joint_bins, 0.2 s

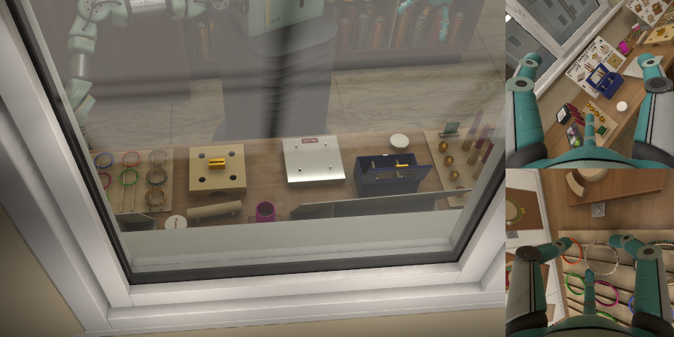R joints 38 103 -65 81 -112 49 36, 311 -810 47, 29 -43 -85, -47 71 -52, 66, tips 0 -39 147, 38 19 147, -36 21 147. L joints 14 69 19 126 131 -54 77, 434 273 350, 60 -79 -7, -79 -59 -15, 142, tips 0 82 147, 71 -41 147, -71 -41 147. Torso joints 255. Base. Camera 1416 -694 1294, -57 24 -78, 41 91 -2

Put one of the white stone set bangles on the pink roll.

131 127 149 143 106 159 130 119 128 128 128 127 131 128 129 128 128 129 128 127 128 128 128 128 255 128 128 128 128 128 128 128 128 128 127 128 128 128
